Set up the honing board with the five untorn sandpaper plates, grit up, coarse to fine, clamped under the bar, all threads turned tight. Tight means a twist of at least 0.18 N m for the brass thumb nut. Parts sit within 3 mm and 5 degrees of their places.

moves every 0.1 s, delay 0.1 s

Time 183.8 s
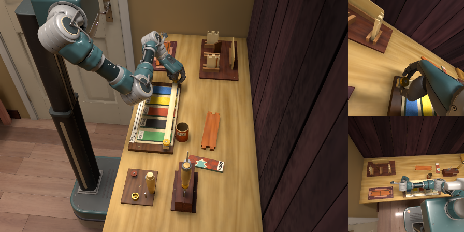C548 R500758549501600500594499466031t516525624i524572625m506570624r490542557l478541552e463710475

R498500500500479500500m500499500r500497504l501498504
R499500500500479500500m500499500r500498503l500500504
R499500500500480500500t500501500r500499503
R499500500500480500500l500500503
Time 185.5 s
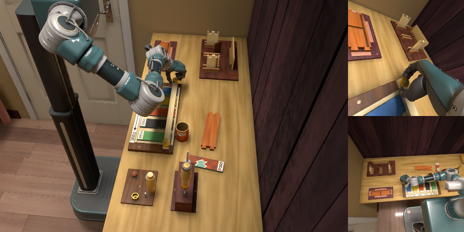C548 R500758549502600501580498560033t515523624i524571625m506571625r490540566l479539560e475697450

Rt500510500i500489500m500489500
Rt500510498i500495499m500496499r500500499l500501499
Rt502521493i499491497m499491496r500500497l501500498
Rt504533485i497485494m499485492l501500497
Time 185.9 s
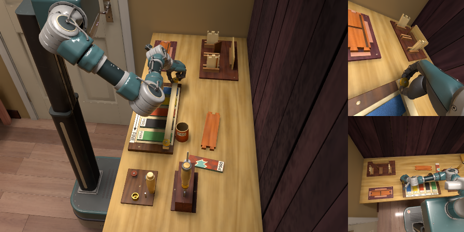C548 R500758549502600501580498559022t515529624i524566626m506567626r490540565l478539559e475697450

Rt504535483i497482493m499482491r500500497l501500497
Rt505536483i497480493m500480491r500500497
Rl501500497
Rr499500497
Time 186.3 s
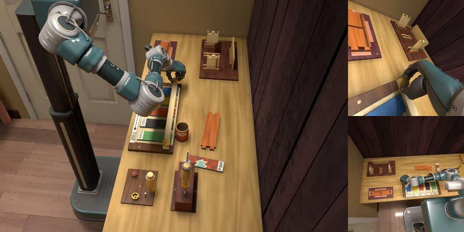C548 R500758548502600501580498559018t515532623i524564625m506566625r491540561l479539556e475697450

Rl500500498
Rt505534484i497482493m499481492r500501497l500500498
Rt504533484m499482492l500501498
R499500501499504500500t504532486i497483494m499483493r500501498
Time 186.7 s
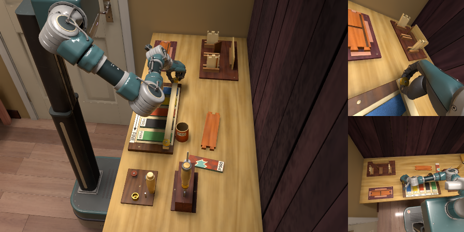C548 R500758548502600501580498559018t515532624i524564625m507566625r490540558l479539553e475697450

R499500501499511500500t504531486i497484494r499501499l500501499
R499500501500516500500r499501499l500501499
R499500500500518499500t505530487r500501499
R499500500500519499500e494510513
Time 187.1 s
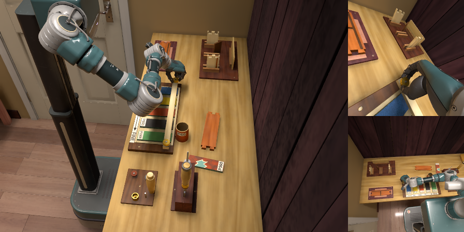C548 R500758549501600501589498546018t512532623i525564625m506566625r490541557l479541552e473699453

R499500500499519500500
R499500499499519500500t510529488i496485495m499483493r500502499l500501499
R499500499499519500500
R498500499500519500500t512528488
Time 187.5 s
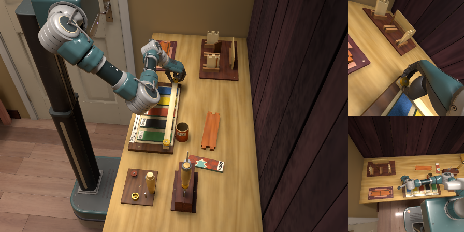C548 R500758549502600500598498519018t510532623i525564625m507566625r490543556l478542551e469705460

R498500499500519500500t513528489m499484493
R498500499500519500500t514527489
R497500500499519500500e494506518
R497500501499519500500t516527489
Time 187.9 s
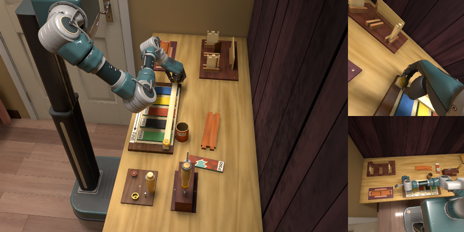C548 R500758548502600500600498497016t509533623i525565625m506564625r490543556l478542550e467708464

R497499501499519500500t516526489m499488495
R497500501500519500500
R497500502500518500500t516525489i495481493m499490496
R497499505500518500500m500495498
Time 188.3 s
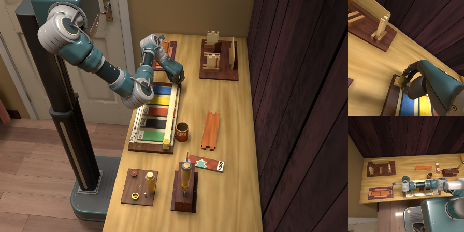C548 R500758547502600499595498468012t512534623i524567626m505555621r490543556l478542550e463711472

R499499505500518500500t514523490i496479492m501502501
R499499505500515500500
hold
hold
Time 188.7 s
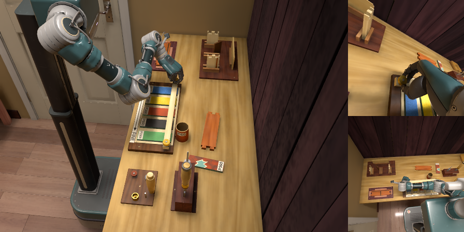C548 R499758547501600498587498451013t514535622i523568626m506558622r490543556l478542550e461712478

Rt511524489i499477492m500498499
Rt511523490i499479493m499494497
Rt508518493i499484495m499496498
R502499507t503506498i498494498m500501500
